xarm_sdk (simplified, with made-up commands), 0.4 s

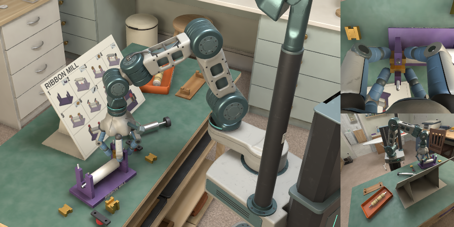R 379 361 92, 0 0 -100, 59 81 0, 43, tips 0 -29 158, 31 0 158, 0 33 158, -31 0 157. Base. Camera -579 1028 1090, 59 -55 -59, -67 -74 2
arm.set_servo_cartesian([378.5, 360.5, 92.1, -179.9, 0.0, 144.2])
arm.set_gripper_position(227)
arm.move_thumb(0.0, -29.1, 158.0)
arm.move_index(30.5, 0.0, 157.7)
arm.move_middle(0.0, 32.7, 157.7)
arm.move_ring(-31.1, 0.0, 157.4)
base.move(0.0, 0.0, 0.0)

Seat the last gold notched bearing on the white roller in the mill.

arm.set_servo_cartesian([377.9, 361.5, 127.4, -180.0, 0.0, 144.2])
arm.set_gripper_position(432)
arm.move_thumb(0.0, -50.5, 157.9)
arm.move_index(50.1, 0.0, 157.6)
arm.move_middle(0.0, 50.1, 157.6)
arm.move_ring(-50.6, 0.0, 157.5)
